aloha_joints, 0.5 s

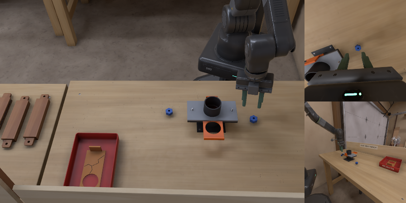R joints -30 22 96 4 54 20, 467 171 90, 10 12 -99, -15 98 10, 39. Torso joints 331. Base. Camera 1215 213 972, -55 -31 -78, -43 90 -6
[-0.520, 0.382, 1.681, 0.064, 0.936, 0.342, 0.35, 0.331, 0.000, 0.000, 0.000]

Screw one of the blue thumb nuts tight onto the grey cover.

[-0.580, 0.506, 1.587, 0.003, 1.053, -0.103, 0.35, 0.331, 0.000, 0.000, 0.000]
